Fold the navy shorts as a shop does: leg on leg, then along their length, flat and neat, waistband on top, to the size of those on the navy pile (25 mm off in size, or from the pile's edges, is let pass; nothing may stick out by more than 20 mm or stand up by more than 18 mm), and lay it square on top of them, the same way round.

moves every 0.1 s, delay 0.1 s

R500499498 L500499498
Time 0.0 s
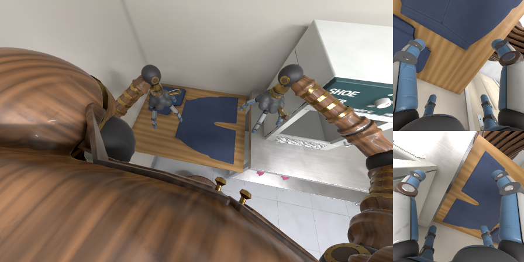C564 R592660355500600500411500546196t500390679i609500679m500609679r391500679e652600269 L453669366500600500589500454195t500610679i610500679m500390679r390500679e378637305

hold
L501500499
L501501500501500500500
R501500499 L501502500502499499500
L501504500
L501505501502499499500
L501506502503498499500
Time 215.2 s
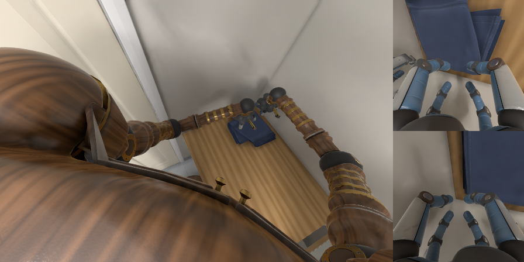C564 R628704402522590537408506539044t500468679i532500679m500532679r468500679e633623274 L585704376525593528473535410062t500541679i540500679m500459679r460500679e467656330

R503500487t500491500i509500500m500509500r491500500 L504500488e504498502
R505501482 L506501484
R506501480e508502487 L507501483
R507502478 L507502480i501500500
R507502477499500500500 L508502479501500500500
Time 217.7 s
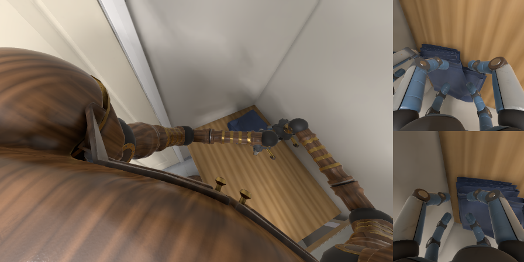C563 R645709353523591535408508538062t500459679i541500679m500541679r459500679e646631227 L604709333524592531473537411069t500545679i545500679m500455679r456500679e484657321

R499503502500500501500t500512500i487500500m500488500r513500500 L502503504502501499500t500494500i495500499m500505499r505500499
R498505504t500512500i488500499m500488500r512500499 L504504507503501498500t500492498i488500496m500512496r512500496
R499506505500500501500t500503499i493500497m500494498r507500497 L504505508503501498500t500499500i498500500m500502500r503500500
R499507506500500502500t500512494i480500491m500481491r519500491 L504505508503501498500t500496501i498500501m500502501r503500501
R498507507t500501499i498500499m500498499r502500499 L504505508504500497500i499500502m500501502r501500502
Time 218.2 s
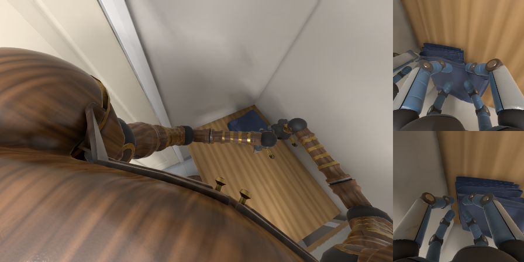C563 R645712356521592534408507538035t500472678i526500677m500527678r474500677e646631229 L606712337526590534472541413051t500536678i535500678m500465678r466500678e484656321

R498507506501499501500t500509497i489500495m500488495r511500495 L505506508504501497500t500496498i494500498m500506498r506500498
R499507506501499502500t500515492i481500488m500480488r519500488 L505506509504501497500t500486493i478500490m500522490r522500490
R500507506t500519489i474500483m500473483r526500483 L505506509504501497500t500500501i500500501m500500501r499500500
R498507506501500502500t500492505i511500507m500510507r489500507 L505506509504501497500t500504503i506500503m500494503
R498506506t500487508i517501510m500516509r483501510 L504505508504501498500
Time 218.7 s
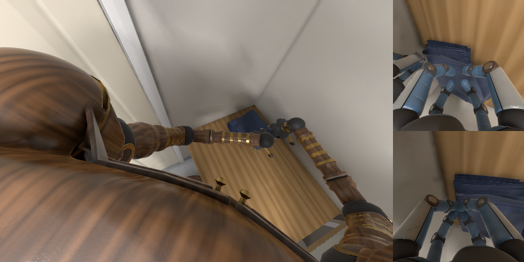C563 R644717360517592535407503537004t500487671i509499669m500510670r491499669e644632232 L610715342531586540473549417034t500529677i526500676m500474676r475500675e484657321

R499505506501500501500 L503505507504501498500e503497505
R499505504500499501500 L503504506503501498500
R498505503500499501500t500497500i505500501m500505501r496500501 L502504506502500498500t500502500i502500501m500497501r498500501
R498507503i503500500 L501507504
R498510502 L500510502i502500500m500498500
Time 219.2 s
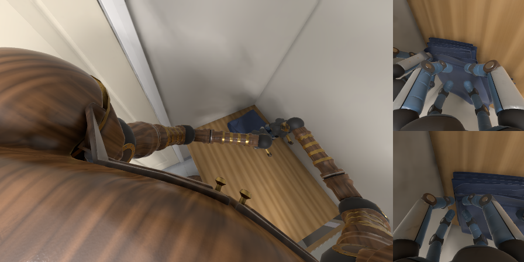C563 R644721362515592536407500537034t500473679i527500679m500527679r474500679e643633235 L613719346534583545474554420048t500534679i533500679m500466679r467500679e485656322

R498511500 L499510501r499500500
R498509499 L499509500
R499507499 L498508500
R499506499 L498507500
R499506500 L499506500
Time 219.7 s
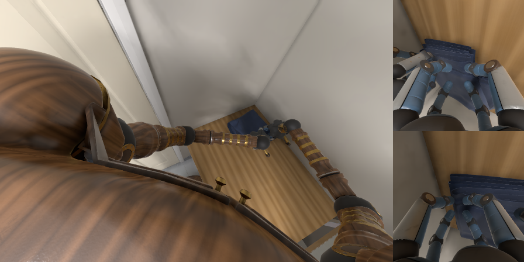C563 R644726363515592536407500537036t500472679i526500678m500528679r473500679e641635237 L613724347534583545474554420048t500533678i535500679m500465679r465500679e485656321

R499506500 L499506499
Ri504500502 L499505500t500504501
Ri505500503 Lt500506502
R500503501i507500504 L501503500t500508503
R501503500i508500505 Lt500508504
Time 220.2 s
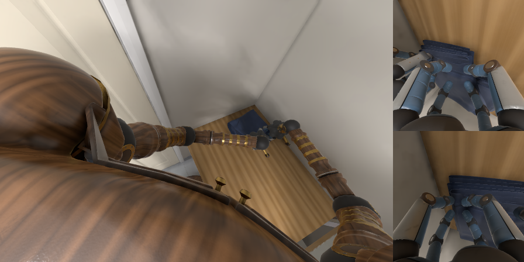C563 R645727363515592536407500537036t500472679i523500676m500528679r473500679e641636238 L614726347534583544474554420045t500530676i535500679m500465679r465500679e486656321

R503503499i509500505 L503502499t500509504
R505503499t500500501 L505502498t500511505
R506504498i510498505 L506503497t500511505
R507504497i511497506 L506503497t500512505
R507503497i512495506 L506503496t500513505
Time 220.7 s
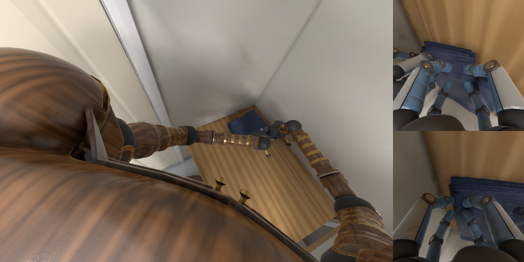C563 R647727362514592536407500537036t500472679i523505677m500528679r473500679e642635236 L616725346534583544474554420046t500530677i535500679m500465679r465500679e489655321

R507503497i514493507 L506503496t500514505
R506503497t500500499i515492506 L504503497t500515506
R504503497i516491506 L503503497t500516506
R503504498i517491507 Lt500516506
R502503498t500497500i520491506m500502500r497500500 L501503497t500519505i502500500m500498500r497500500
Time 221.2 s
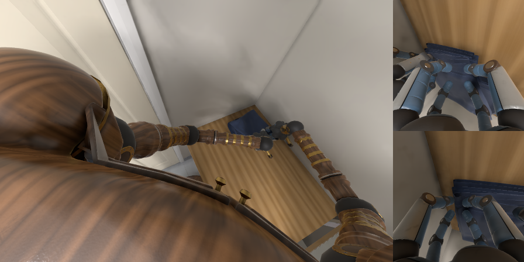C563 R649727361514592536407500537036t500472679i523503677m500528679r473500679e642635235 L618725346534583544474554420047t500531678i535500679m500465679r465500679e491655321

R502500498i522491506m500503500r496500500 L501500498t500521505i503500500m500497500
R501496499i523491506 L501496498t500521505
R501493499i522493506 L500493497t500520505e501497504
R500489498 L499490497
R498484497i512498503 L497485496t500510502
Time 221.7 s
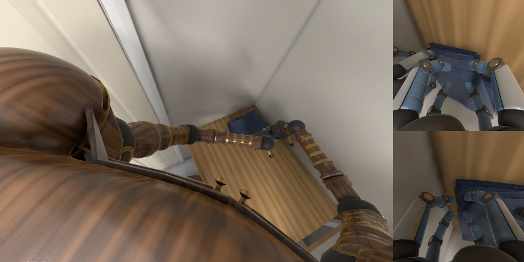C563 R649725361514592536407500537042t500470679i539495682m500531679r469500679e642634234 L618722345534583544474554420065t500547681i538500679m500462679r463500679e490654322

R497481495i504501501e507492497 L495481494t500502500
R497479494i491505497 L494480493t500493499
R497480493i486506496 L494480492t500487497
R498482493i487504496 L494483491t500488497
R498486493i492502498 L494486491t500492498
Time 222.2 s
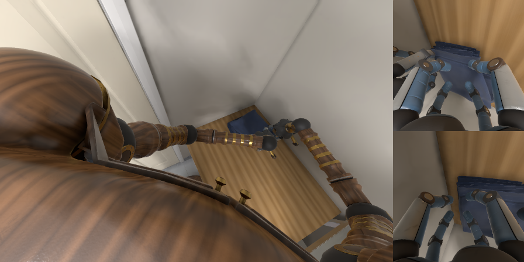C563 R648715358515592536407501537042t500469679i537499681m500531679r469500679e646631231 L616713341534583544474554420061t500543681i538500679m500462679r462500679e488655322

R498490495 L495490493
R498494497 L496494496
R498496498
hold
hold
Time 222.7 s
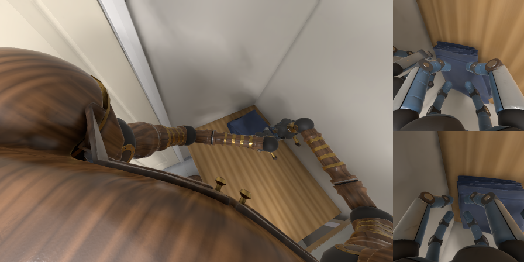C563 R648711356515592536407500537042t500469679i531500679m500531679r469500679e647630228 L614709339534583545474554420056t500538679i538500679m500462679r462500679e486656321

hold
R498499501 L493499503t500501500i501500500m500499500r499500500
R497499502 L486500507e490502504
R496499503 L482501509501500501500
R496498504 L480502511
R496498504 L478504511500500501500
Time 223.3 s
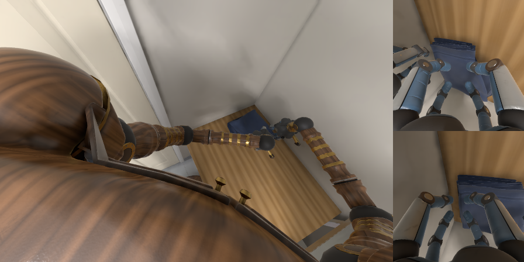C563 R647711357515592536407500537042t500469679i531500679m500531679r469500679e647630229 L609709342534583545474554420058t500539679i539500679m500461679r462500679e482657322

R496499504 L477504512
R495499505 L477505513
R495498505 L478506512501500501500e484505497
R495498505 L479507511e485504498
R495498505 L479508511e485504495
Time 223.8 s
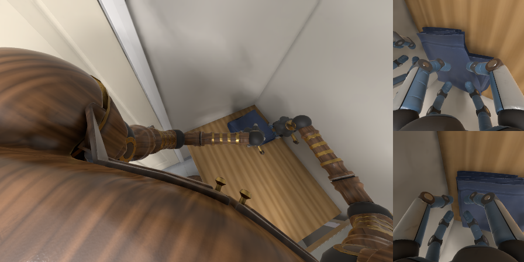C563 R646711360515592536407500537042t500469679i531500679m500531679r469500679e646630232 L598712349533583545473554421058t500539679i539500679m500461679r462500679e470662318

R495498506 L480509510
R495498506 L483509509
R495498506 L486508507
R495498506 L488508505
R495498506 L492509503
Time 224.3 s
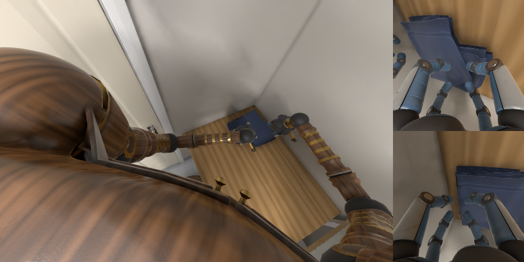C563 R643710364515592536407500537042t500469679i531500679m500531679r469500679e646630236 L588718354533583545472554421058t500539679i539500679m500461679r462500679e461665312

R494498506 L496511501
R494498507 L498512499
R494498507 L499510499
R494498507 L499508499e503499505
R495498507 L498506499
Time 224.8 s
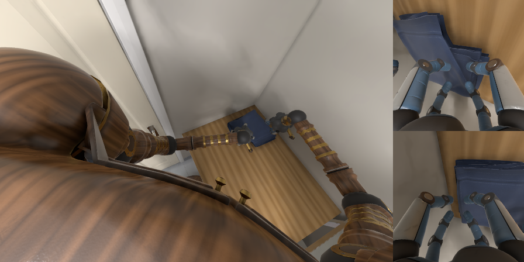C563 R641710367515592536407500537042t500469679i531500679m500531679r469500679e645630240 L587724355532583546472554421058t500539679i539500679m500461679r462500679e460666310

R494498507 L498505500
R494498507
R494499507 L498503501t500505502
R494499508 L497502501t500506502
R495498508 L496502500t500508503
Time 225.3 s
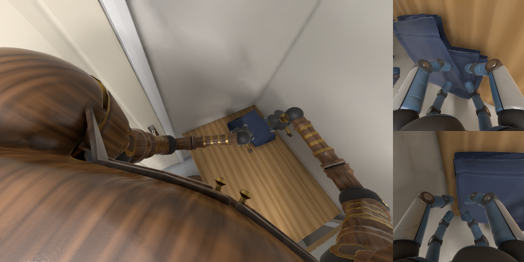C563 R639709372515592536407500537042t500469679i531500679m500531679r469500679e644629244 L587725355532583545472554421053t500534677i539500679m500461679r462500679e461666311

R495497507 L495502499
R494497506 L493502498t500509503
R494498506 L493502498t500510503
R494498507 L494502498t500511504
R494498507 L494502498t500512504
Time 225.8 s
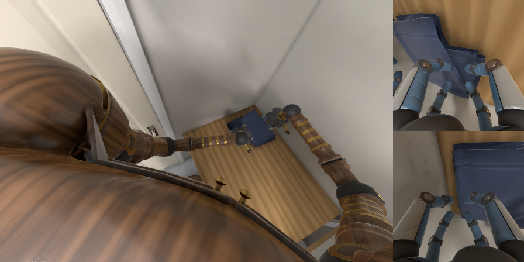C563 R636709376515592536407500537042t500469679i531500679m500531679r469500679e643629248 L585725354533583545473554421053t500534677i539500679m500461679r462500679e458667309

R495498506 Lt500513504
R495498506 L497501498500500501500t500515504i502500500m500498500r498500500
R495498506 L497498499t500516505
R495498506e499496510 L498495499t500516505m500499500
R495497506 L498492498t500515504
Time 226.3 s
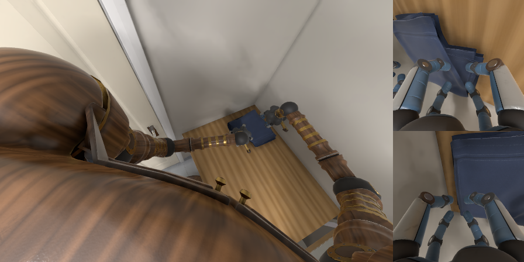C563 R634708380515592536407500537042t500469679i531500679m500531679r469500679e642628253 L584724354532583546473554420060t500540679i540500679m500460679r460500679e458667308

R495497506 L498488498
R495498505 L500484500t500507501
R495498504 L502480503t500497499e506494514
R496499504 L504479506t500490498e507492518
R496499505 L506480508t500489498
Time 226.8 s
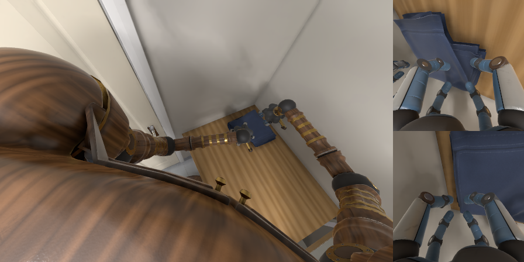C563 R632708383515592536407500537042t500469679i531500679m500531679r469500679e641627256 L585717354532583545472554421072t500551682i540500679m500460679r460500679e459666310

R495499504 L505483509t500493498
R496498503 L504486508
R497498503 L503490506
R497498503 L501493504
L500496501
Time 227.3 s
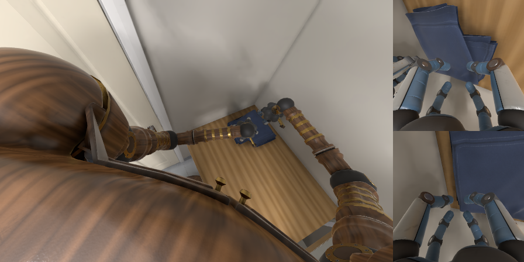C564 R631708385515592536407500537042t500469679i531500679m500531679r469500679e640627258 L588709359532583545472554421061t500540679i540500679m500460679r460500679e462663317

hold
hold
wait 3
L498500500
hold
hold
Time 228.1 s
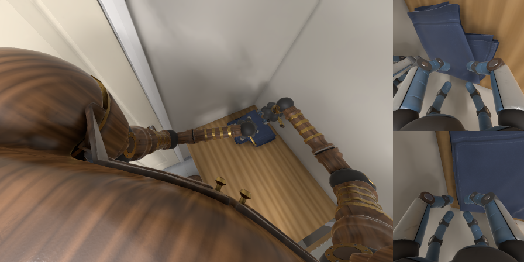C564 R630708386515592536407500537042t500469679i531500679m500531679r469500679e640627259 L588708359532583546472554421061t500540679i540500679m500460679r460500679e463663317

L498499499
hold
R498499501t500502500i497500500m500497500r503500500 L499499502t500497500i497500500m500503500r503500500
R496499507501500500500t500505500i494500500m500495500r505500500 L502499513t500495500i495500500m500505500r506500500
R494500515503500501500r505500500 L505500526501500500500t500495500i495500500m500505500e507490520
R493502521503500501500t500502499i495500498m500496498r504500498 L506500535502500500500t500495500i495500500m500505500r505500500e509486525
R493503523503501501500t500510496i485500493m500485493r515500493 L507500538t500496499i494500498m500506498r506500498e509486525
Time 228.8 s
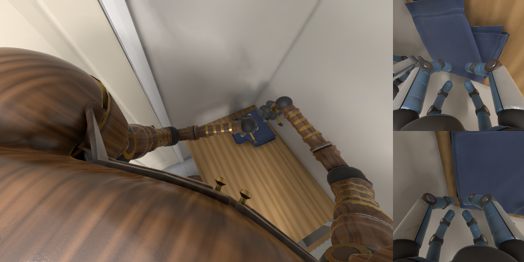C563 R629708392513591539407498537033t500474678i525500679m500526678r474500679e637627263 L591708369531583547472555421050t500535679i535500679m500465679r465500679e465659324

R493503524505501501500t500502499i496500498m500497498r504500498 L506501538502500500500t500489495i484500493m500516493r516500493e509486522
R493505523505500501500t500507497i490500495m500491496r510500496 L504501536t500498499i497500499m500503499r504500499e508487519
R493505521505500501500t500496503i507500504m500506504r493500504 L502501532502501500500t500495498i493500497m500507497r507500497e506489516
R494506520505500501500t500500501i500500501m500500501r500500501 L500502527502501499500t500505503i507500504m500492504r492500504e504491513
R495508517t500495503i508500504m500507504r493500504 L498505521
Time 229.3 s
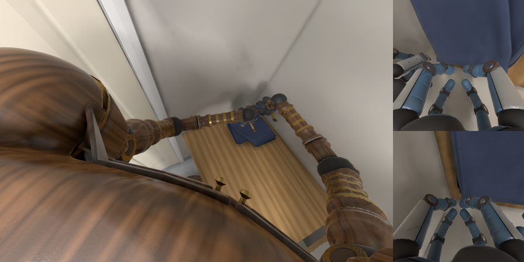C564 R625712405511588545407493537023t500478678i520500677m500521677r479500677e631627271 L594710388531581549472558423034t500528677i526500676m500474676r475500676e469653333

R496509515m500504502 L496509517
R497509512 L496510512i503500501
R498509508t500497500i504500501m500503501r496500501 L497509508501500500500t500503500i503500500m500497500r497500500
R499511504 L498512504i503500500r497500500
R499514500m500502500 L499514500
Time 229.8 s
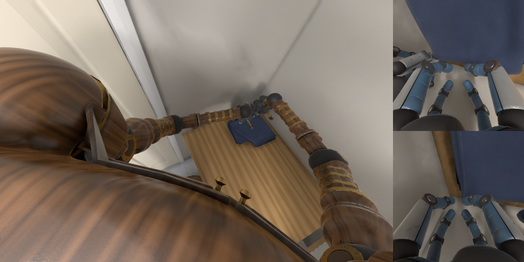C564 R625717411511588546407493537032t500474679i525500679m500525679r475500679e627627277 L593715394531581550472558424048t500534679i533500679m500466679r467500679e469652334

R499515499 L498515499
R499514499 L499514499
R499511499 L499512499
R499508498 L499510499e503498503
R499505499 L499508499t500503502
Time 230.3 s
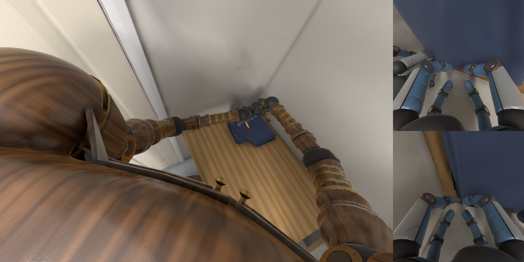C564 R625725412511588546407492537034t500473679i524500678m500526679r473500679e623629280 L593723395531581550472558424046t500531677i535500679m500465679r465500679e470653332

R499504499i504499501 L499504499t500504502
Ri506499502
Ri507499503 L499501500t500506502
Ri509499504 Lt500506503
Lt500507503
R500497499i510499505 L499497499t500507503
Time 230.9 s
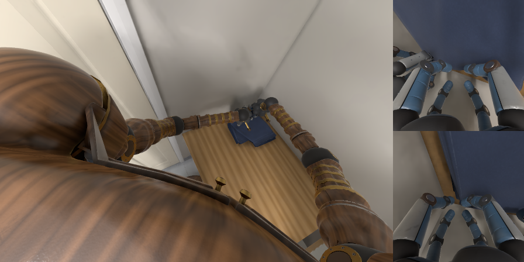C564 R625726412511588546407492537034t500473679i522500676m500526679r473500679e622629280 L593724395532581550472558424047t500532678i535500679m500465679r465500679e470653333

R500493499i511499505 L499492499t500508503
R499487499i511500505e504494501 L499486499
R498481498e507493500 L498481498
R494480496e506495498 L494480496
R488483493i496500498e505498496 L489483493t500497499
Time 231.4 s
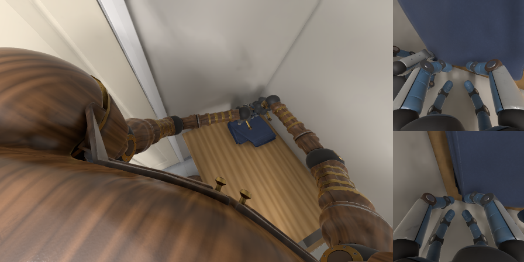C564 R623719411511588547407493537034t500473679i534500682m500526679r473500679e626627277 L591716394532581550472558424055t500540681i535500679m500465679r465500679e468653333

R482490490i494500497 L483491490t500496498
R479498490i494500497 L480499489t500496498
R483507492 L484507492
R491514495 L491514495
R496516498i499500500 L496516498e501500499
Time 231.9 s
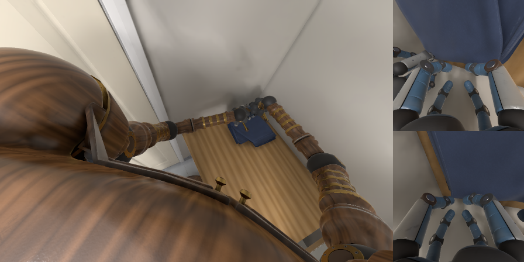C564 R616718407512588546407493537034t500473679i528500679m500526679r473500679e627630275 L585716390532581550472558424050t500535679i535500679m500465679r465500679e462657328

R499515499 L499516499
R499511499 L499513500
R498508498 L499509498
R499505498 L498506499t500502501
R499503499 L499504499t500504502
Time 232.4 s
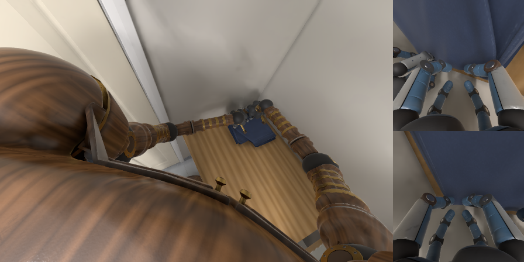C564 R615725407511588546407493537034t500473679i524500677m500526679r473500679e623632275 L584723390531581550472558424046t500531677i535500679m500465679r465500679e461658326

R500502500i504500502 L499503500t500506503
Lt500507504
Ri506500503 Lt500509504
Lt500510504
R500497500i507499503 L500497499t500511504
R500493500i508499504 L500493499t500511504
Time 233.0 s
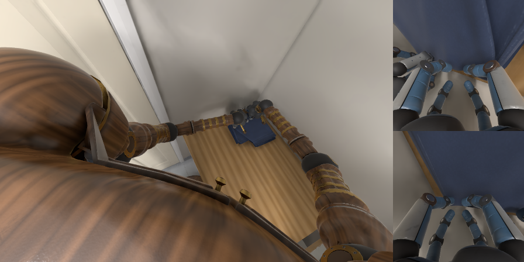C563 R616726407511588546407492537034t500473679i523500677m500526679r473500679e623632276 L584724390531581550472558424046t500531677i535500679m500465679r465500679e462658327

R500487499 L499487500t500510504
R498481498i506500503 L498482499e498496507
R494480496 L494480496
R488483493i498500499 L488483493t500497499
R482490489i496500498e502501496 L482491491t500494498
